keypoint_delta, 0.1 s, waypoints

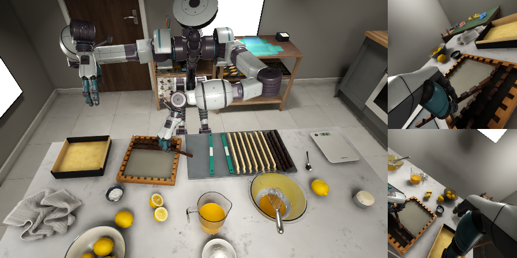R -422 550 801, -1 100 0, 10 0 -99, 119, tips 21 -14 152, 30 130 154, 6 130 155. L -134 842 743, 1 100 -3, 40 2 91, 6, tips 22 -44 153, 30 -70 154, 6 -71 154. Base. Camera 913, 0 70 72, 100 0 0

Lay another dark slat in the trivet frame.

R499500500502500500502501500 L425505497497499497512499504t501490497i500507498m500503499 B500500500
